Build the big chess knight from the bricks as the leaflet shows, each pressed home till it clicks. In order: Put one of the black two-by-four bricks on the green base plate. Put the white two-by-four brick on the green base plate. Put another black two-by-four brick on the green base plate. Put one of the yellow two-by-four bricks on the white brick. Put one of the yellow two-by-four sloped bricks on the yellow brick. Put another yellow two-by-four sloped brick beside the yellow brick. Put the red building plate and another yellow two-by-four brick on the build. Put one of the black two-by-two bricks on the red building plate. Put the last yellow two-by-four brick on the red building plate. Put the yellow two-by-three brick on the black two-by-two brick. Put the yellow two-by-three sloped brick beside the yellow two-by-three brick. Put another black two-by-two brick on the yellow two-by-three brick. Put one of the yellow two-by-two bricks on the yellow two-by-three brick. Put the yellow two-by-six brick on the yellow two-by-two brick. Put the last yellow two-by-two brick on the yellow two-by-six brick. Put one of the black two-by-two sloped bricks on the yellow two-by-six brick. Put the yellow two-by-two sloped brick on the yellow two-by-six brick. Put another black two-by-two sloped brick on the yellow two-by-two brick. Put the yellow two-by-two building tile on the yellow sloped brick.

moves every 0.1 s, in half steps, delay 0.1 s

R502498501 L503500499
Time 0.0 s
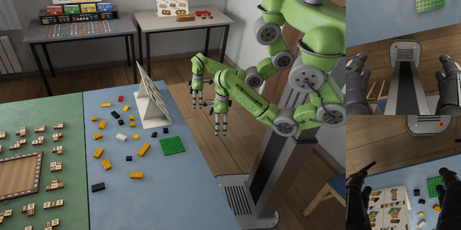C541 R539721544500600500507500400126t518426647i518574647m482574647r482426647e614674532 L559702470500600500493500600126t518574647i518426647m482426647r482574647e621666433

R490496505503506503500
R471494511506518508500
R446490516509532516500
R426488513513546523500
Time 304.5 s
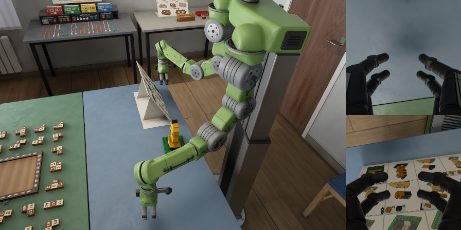C541 R488729601501600499517499401048t519468631i518532631m482532631r482468630e543674548 L480742379500600501505501400054t519535646i518465646m482465647r482535646e543678422

hold
hold
hold
hold
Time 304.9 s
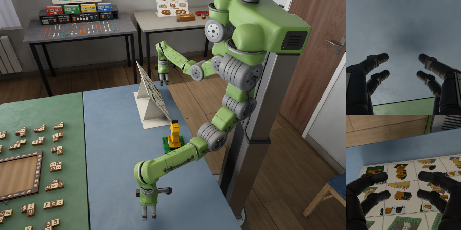C541 R488729601500600500517500401048t519468631i518532631m482532631r482468630e543674548 L480742379500600501505501400054t519535646i518465646m482465647r482535646e543678422

hold
hold
hold
hold
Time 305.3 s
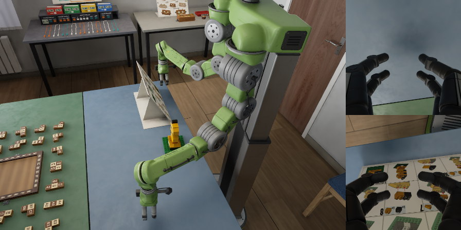C541 R488729601500600500517500401048t519468631i518532631m482532631r482468630e543674548 L480742379500600501505501400054t519535646i518465646m482465647r482535646e543678422

hold
hold
hold
hold
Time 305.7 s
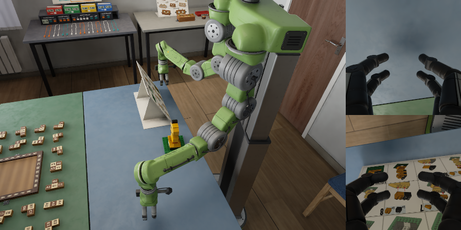C541 R488729601500600500517500401048t519468631i518532631m482532631r482468630e543674548 L480742379500600501505501400054t519535646i518465646m482465647r482535646e543678422

done
